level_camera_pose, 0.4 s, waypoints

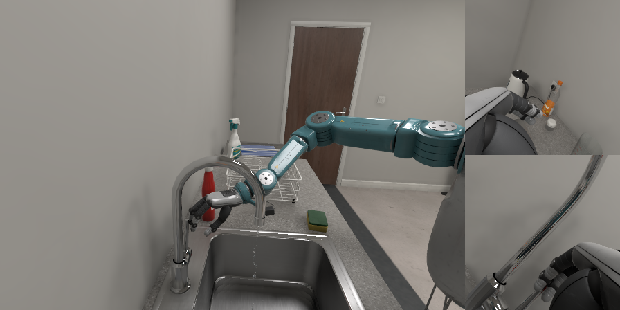R -72 401 568, -53 82 -23, -75 -58 -33, 29, tips 15 24 124, 21 70 126, 4 65 124. L 405 58 139, -79 50 36, 37 -10 93, 96, tips 15 12 123, 21 -106 124, 4 -106 125. Camera 696, 1 31 95, 100 -3 0
R482600392447582477425442467029t500500500i500500500m500500500 L601515285421550536537490593096t500500500i500500500m500500500

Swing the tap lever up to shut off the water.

R480600391448582477425443467035i500499500m500512502 L601515285422550536537490593096
